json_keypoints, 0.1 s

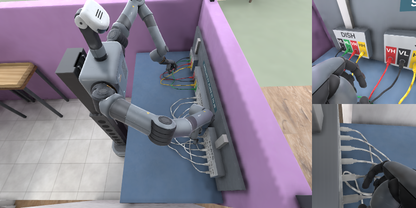R 576 -256 73, 43 8 -90, -53 -78 -32, 17, tips 17 24 108, 26 70 109, 6 44 71, -13 39 63. L 442 263 138, 25 -33 -91, -67 -74 8, 7, tips 17 -30 107, 25 -62 109, 6 -44 75, -13 -40 66. Base. Camera 333 -569 984, -3 53 -85, 100 -1 -4
{"right": {"points": [525.0, -266.3, 181.3, 586.0, -242.0, 79.3, 566.5, -270.7, 67.3], "thumb": [17.0, 23.6, 107.9], "index": [26.0, 69.5, 108.7], "middle": [5.6, 44.1, 71.5], "ring": [-13.1, 39.1, 63.3]}, "left": {"points": [412.8, 302.3, 247.8, 433.6, 253.4, 139.4, 451.3, 273.0, 137.2], "thumb": [17.2, -30.1, 107.3], "index": [25.4, -62.5, 108.6], "middle": [5.6, -43.7, 75.0], "ring": [-13.1, -40.2, 66.4]}, "base": [0.0, 0.0, 0.000]}

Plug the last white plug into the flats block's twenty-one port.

{"right": {"points": [511.8, -265.6, 200.2, 575.1, -238.0, 99.5, 551.2, -273.2, 84.9], "thumb": [17.0, 18.6, 106.9], "index": [26.6, 75.9, 108.4], "middle": [5.6, 44.4, 74.1], "ring": [-13.2, 40.4, 67.0]}, "left": {"points": [413.4, 303.1, 247.7, 434.1, 254.1, 139.3, 451.9, 273.8, 137.0], "thumb": [18.0, -29.5, 108.0], "index": [25.0, -62.6, 108.3], "middle": [5.6, -43.7, 75.3], "ring": [-13.4, -40.1, 66.1]}, "base": [0.1, 0.0, 0.000]}
